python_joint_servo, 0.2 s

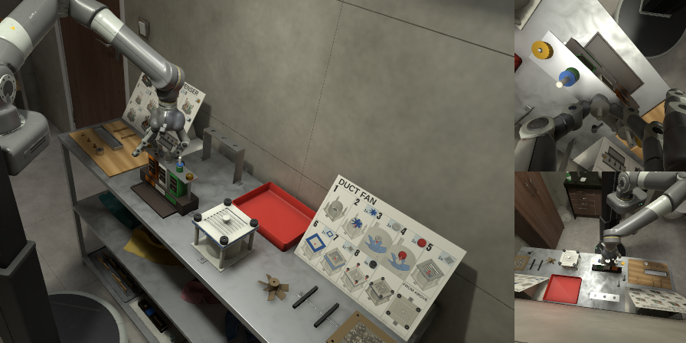R joints -4 67 -68 115 57 72 143, 380 -363 184, 0 -1 -100, -6 100 -1, 26, tips 0 -26 176, 30 106 172, 0 23 178, -30 95 176. Torso joints 938. Base. Camera -779 -708 978, 82 2 -57, 11 -99 13
arm.servo_j([-0.067, 1.167, -1.186, 2.014, 0.989, 1.251, 2.497])
arm.gripper.move(0.026)
arm.move_thumb(0.000, -0.026, 0.176)
arm.move_index(0.030, 0.106, 0.172)
arm.move_middle(0.000, 0.023, 0.178)
arm.move_ring(-0.030, 0.095, 0.176)
torso.move(0.938)
base.move(0.000, 0.000, 0.000)

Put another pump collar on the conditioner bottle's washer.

arm.servo_j([-0.067, 1.158, -1.182, 2.017, 0.985, 1.242, 2.466])
arm.gripper.move(0.011)
arm.move_thumb(0.000, -0.019, 0.174)
arm.move_index(0.030, 0.108, 0.171)
arm.move_middle(0.000, 0.013, 0.175)
arm.move_ring(-0.030, 0.094, 0.177)
